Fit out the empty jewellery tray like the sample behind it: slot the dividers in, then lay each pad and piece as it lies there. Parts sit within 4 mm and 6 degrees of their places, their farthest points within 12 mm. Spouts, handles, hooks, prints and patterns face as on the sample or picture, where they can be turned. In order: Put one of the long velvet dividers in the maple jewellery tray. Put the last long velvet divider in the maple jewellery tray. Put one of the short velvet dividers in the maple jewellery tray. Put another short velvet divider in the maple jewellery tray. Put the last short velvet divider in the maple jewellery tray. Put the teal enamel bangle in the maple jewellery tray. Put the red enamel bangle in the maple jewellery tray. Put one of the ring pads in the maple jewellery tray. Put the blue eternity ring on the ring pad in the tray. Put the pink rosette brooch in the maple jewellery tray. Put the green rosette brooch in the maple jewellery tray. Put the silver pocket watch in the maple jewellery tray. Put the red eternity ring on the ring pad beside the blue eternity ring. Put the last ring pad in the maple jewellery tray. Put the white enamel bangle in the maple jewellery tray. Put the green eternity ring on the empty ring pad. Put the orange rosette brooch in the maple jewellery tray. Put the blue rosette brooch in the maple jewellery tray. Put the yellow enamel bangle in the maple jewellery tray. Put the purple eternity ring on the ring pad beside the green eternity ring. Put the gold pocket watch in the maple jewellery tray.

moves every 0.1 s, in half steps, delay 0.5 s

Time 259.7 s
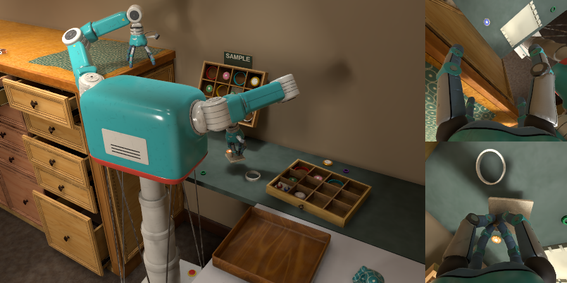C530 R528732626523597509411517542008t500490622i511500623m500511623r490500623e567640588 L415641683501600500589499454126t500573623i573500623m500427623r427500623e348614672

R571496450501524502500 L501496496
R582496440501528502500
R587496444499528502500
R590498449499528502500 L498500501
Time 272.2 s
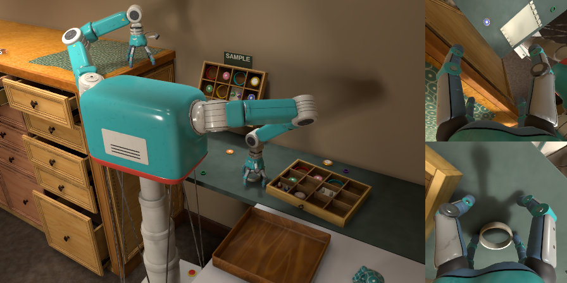C530 R544752598500600500429500571096t500446624i553500623m500555623r444500623e579648559 L415641683501600500589499454126t500573623i573500623m500427623r427500623e348614672

R587484452r504500500
R588494448502496501500r505500500e495470432
R586498446502496501500m500496501e492476435
R585498444500496500500
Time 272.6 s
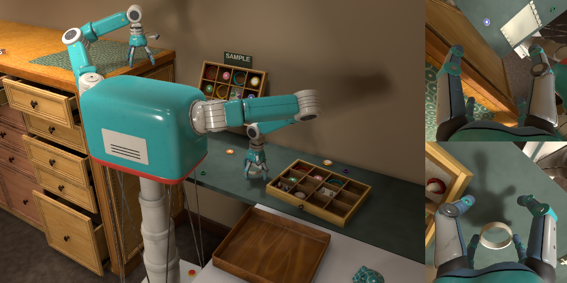C530 R547739597500600500429500570096t500446624i553500623m500555623r444500623e580638550 L415641683501600500589499454126t500573623i573500623m500427623r427500623e348614672

R582498439500496500500
R582498439501496498500m500495500
R579498436501496498500
R576498432500496500500m500495500r505500500
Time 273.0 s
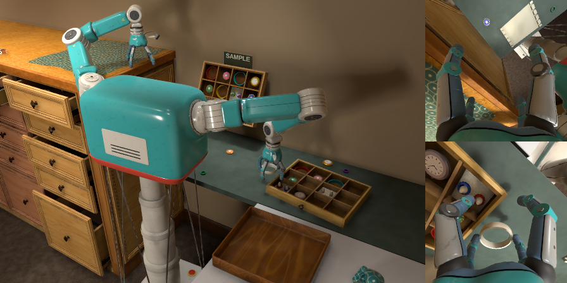C530 R565736586500600500427499568096t500446624i553500623m500555623r445500623e579632534 L415640683501600500589499454126t500573623i573500623m500427623r427500623e348614672

R574498430500496500500m500495500
R573498428
R572498425m500494500
R568498424
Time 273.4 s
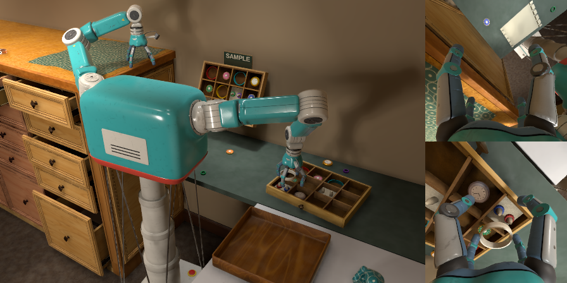C530 R584736573500600500425500566096t500446624i553500623m500555623r445500623e577630522 L415641683501600500589499454126t500573623i573500623m500427623r427500623e348614672

R566498423
R563498420r506500500
R556502422
R547504432
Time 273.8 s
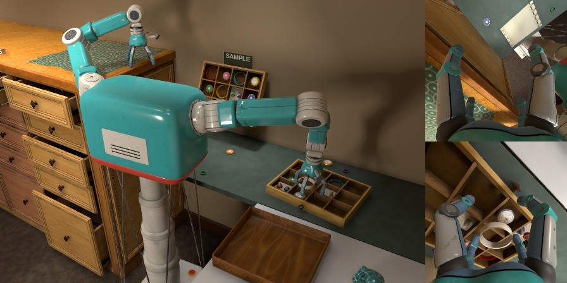C530 R598736559500600500424500565096t500446624i553500623m500555623r445500623e575629517 L415641683501600500589499454126t500573623i573500623m500427623r427500623e348614672

R535508450m500494500
R522510467r506500500
R509508482
hold
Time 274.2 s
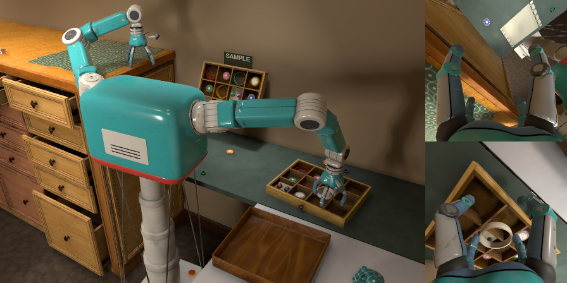C530 R614736540500600500424500565095t500446624i553500623m500554623r445500623e574629514 L415641683501600500589499454126t500573623i573500623m500427623r427500623e348614672

Rm500494501r507500501
hold
R500498500m500493501
hold
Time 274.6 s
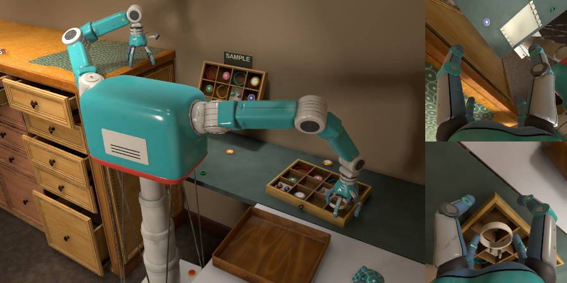C530 R621738530500600500424500565095t500446624i553500623m500554623r445500623e574631514 L415641683501600500589499454126t500573623i573500623m500427623r427500623e348614672

hold
hold
R498500499
R498502501501500498500
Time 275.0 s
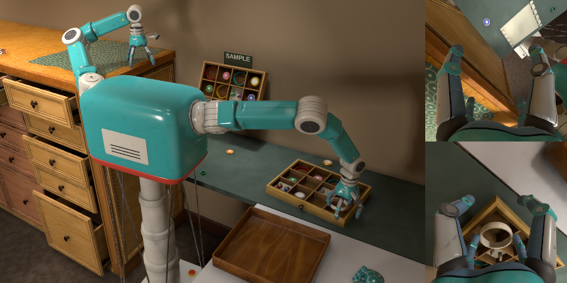C530 R621739530500600500424500565096t500446624i553500623m500555623r446500623e575632515 L415641683501600500589499454126t500573623i573500623m500427623r427500623e348614672

R498504501501500496500
R500506500r508500500e504500509
R501508498
R499508502
R498510499m500492500
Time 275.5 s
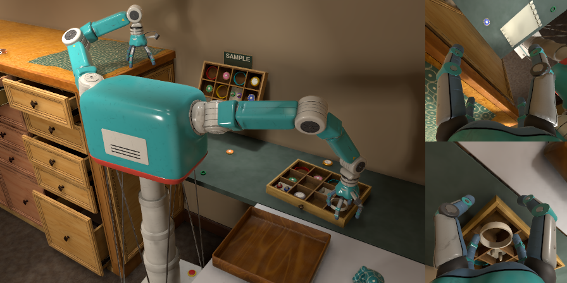C530 R621739530500600500424500565095t500446624i553500623m500554623r446500623e575632515 L415641683501600500589499454126t500573623i573500623m500427623r427500623e348614672

R500508500
R501508498
R499510498
R498510499
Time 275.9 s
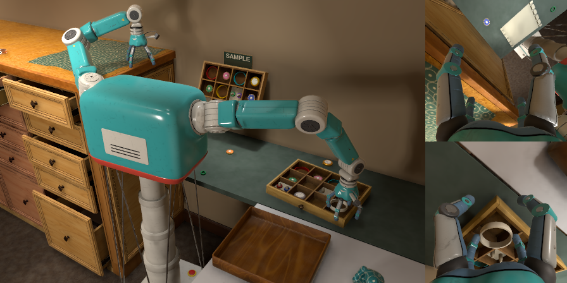C530 R621741530502600501424501565095t500446624i553500623m500555623r446500623e575632516 L415640683501600500589499454126t500573623i573500623m500427623r427500623e348614672

R500508500m500492500
R500508500
R498508499
R498510499
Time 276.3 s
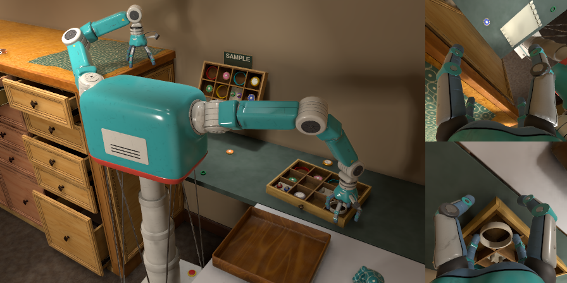C530 R621743530502600500424501565095t500446624i553500623m500554623r446500623e576634518 L415641683501600500589499454126t500573623i573500623m500427623r427500623e348614672

R500510500
R501508498
R499508498
R498506499
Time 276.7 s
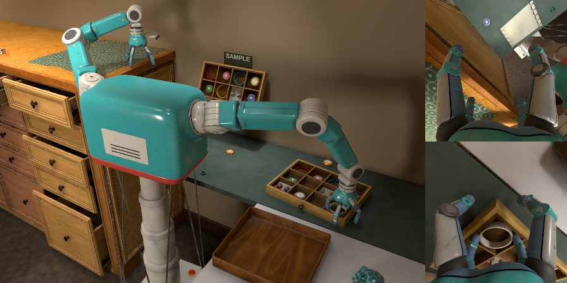C530 R621746530502600500424501565095t500446624i553500623m500554623r446500623e577636518 L415641683501600500589499454126t500573623i573500623m500427623r427500623e348614672

hold
Rm500492500
hold
Rr509500501
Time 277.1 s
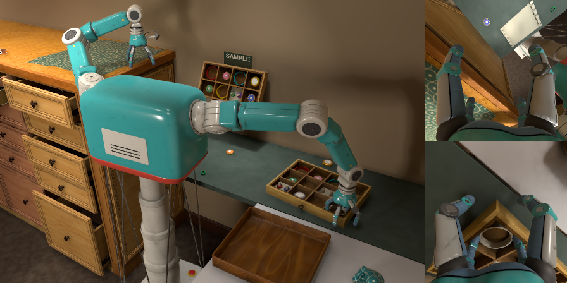C530 R621749530502600500424501565095t500446624i553500623m500554623r446500623e577638520 L415641683501600500589499454126t500573623i573500623m500427623r427500623e348614672

Rt500496500i505500500m500497501r503500501
Rm500498501
Rm500499501r502500501
Rm500500501r502500501
hold
